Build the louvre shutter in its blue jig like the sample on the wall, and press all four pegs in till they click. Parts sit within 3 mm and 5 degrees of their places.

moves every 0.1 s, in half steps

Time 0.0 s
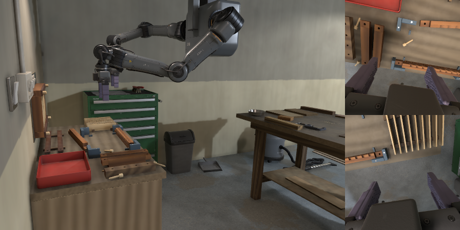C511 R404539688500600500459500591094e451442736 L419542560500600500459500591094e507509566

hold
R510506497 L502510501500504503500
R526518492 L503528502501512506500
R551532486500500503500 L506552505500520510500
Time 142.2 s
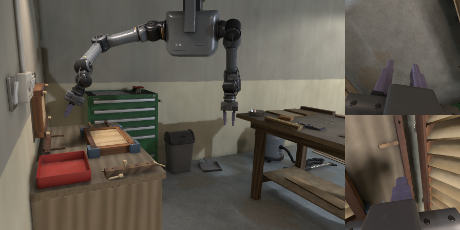C511 R354571597456587479420451466000e387471673 L581584608501599489404504527034e601519702

B500500455
B500500470
B500500488
hold
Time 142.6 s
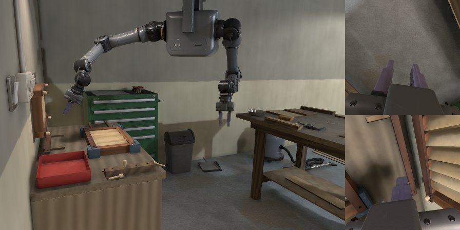C511 R349571611454587483417451472000e387471687 L575584604500599489406504535034e603519695

hold
hold
hold
R500502500
R500508500e500508500 L500508500e500508500
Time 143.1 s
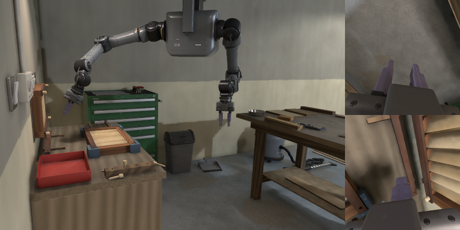C511 R349571610455587483417451472000e387471686 L575584604500599489406504534034e603519695

R500520500e500522500 L500522500e500522500
R502534501e500534500 L500534500e500536500
R500546500e500542500 L500544500e504542498
R500552500e502548497 L500552500e511542496
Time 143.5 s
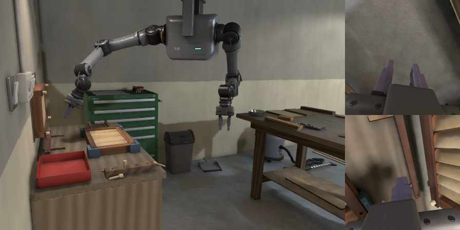C511 R349579610455587483417451472000e387478686 L575591604500599489406504534034e604526695

R500548500e501544498 L500548500e507540498
R501540498e500540500 L500540500e500540500
R500538500e500538500 L499538502e497540500
R500538500e500538500 L500538500e499540502
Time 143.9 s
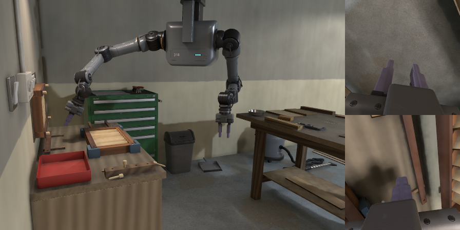C511 R349589610454587483417451472000e387487686 L575601604500599489406504534034e604535694

R500540500e500540500 L500540500e500540500
R500538500e500540500 L500540500e497540500
R500538500e500540500 L500538500e499540502
R500540500e500540500 L500540500e499540502
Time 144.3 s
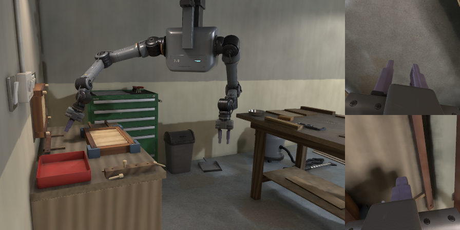C511 R349598610455587483417451472000e387496686 L575610604500599489406504534034e604544694

R500538500e500540500 L500540500e500540500
R500530500e499536502 L500532500e493540502
R500518500e499526504 L500518500e489530504
hold
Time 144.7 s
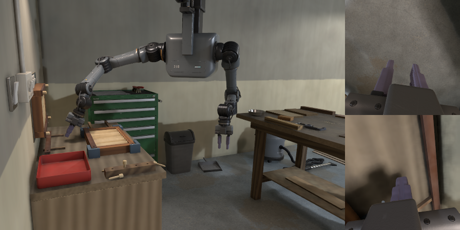C511 R349604610455587483417451472000e387504687 L575617604500599489406504534034e603553695

hold
R500502500
hold
hold
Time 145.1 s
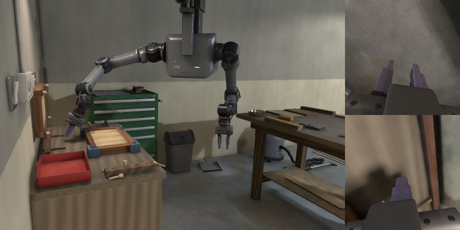C511 R349604610455587483417451472000e387504687 L575617604500599489406504534034e603553695

R486494495498498506500
R471486485496498512500
R454484477494496518500
R443486469492494524500
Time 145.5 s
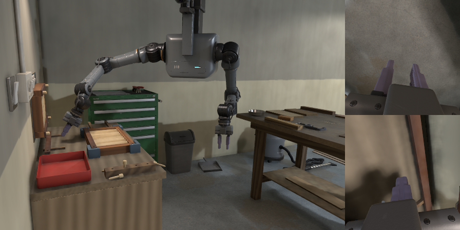C511 R345602608449584480421446472000e387504686 L575617604500599489406504534034e603553695

R434490467491494528500
R436496466488494529500 L500500500
R445502470491494525500
R454508477491496521500
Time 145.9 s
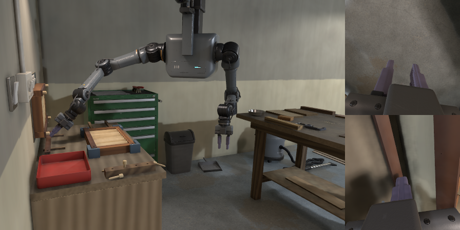C511 R329601600433569471437428473000e389508683 L575617604500599489406504534034e603553695

R468510483493496515500
R481510488497496510500
R489506494
R497502498499500502500
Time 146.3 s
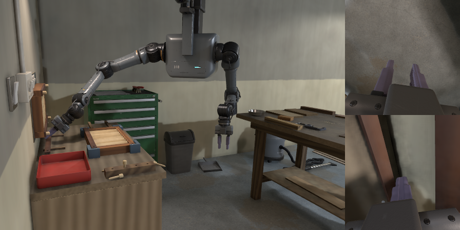C511 R324603597429563468443422474000e390511680 L575617604500599489406504534034e603553695

R500500500
hold
hold
hold
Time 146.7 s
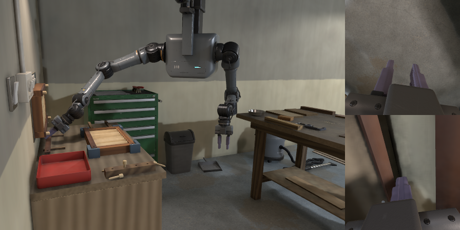C511 R324603597429562468443422474000e390512680 L575617604500599489406504534034e603553695

R486506495
R477512490
R490514493
R509514502
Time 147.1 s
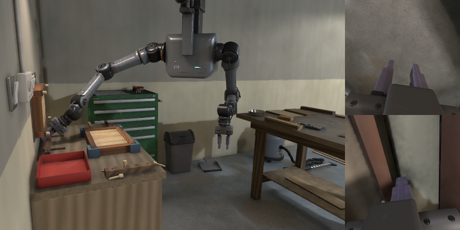C511 R322605596429562468443422474000e391514677 L575617604500599489406504534034e603553695

R525510514
R535504517
R543502520
R547502521
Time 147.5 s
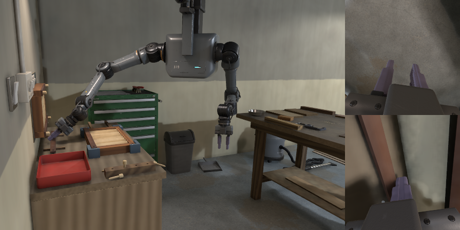C511 R330606600428562468444421474000e390512681 L575617604500599489406504534034e603553695

R541502519
R533502516e495488514
R526498512e494486508
R518490509
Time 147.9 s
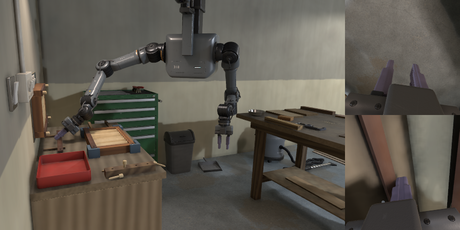C511 R337605603428562468444422474000e389510685 L575617604500599489406504534034e603553695

R512466504502500494500
R504448501505500486540
R501460498510500477500
R506484499514500468500
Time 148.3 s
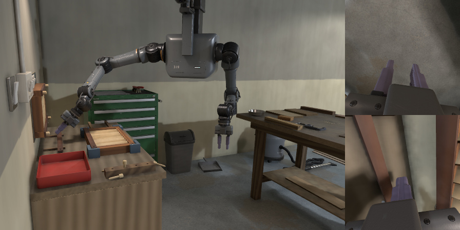C511 R338597603437572471434431470000e387504688 L575617604500599489406504534034e603553695

R510500500517500465500
R509504502517500465500
R509506502515502464500
R509504502516502467500
